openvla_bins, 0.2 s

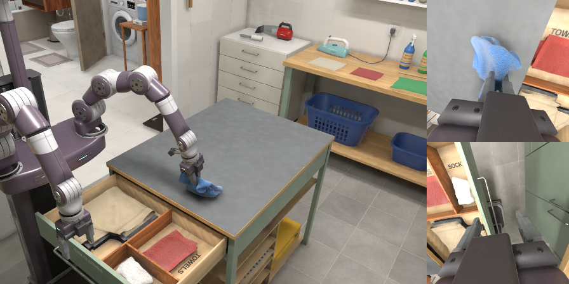R -428 329 1206, -5 85 52, -61 39 -69, 78. L -74 156 1589, 12 73 67, -60 59 -54, 17. Base. Camera 1911, 4 -85 -52

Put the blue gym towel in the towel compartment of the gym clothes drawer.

128 128 128 128 128 128 213 120 146 125 129 128 128 24 128 128 128
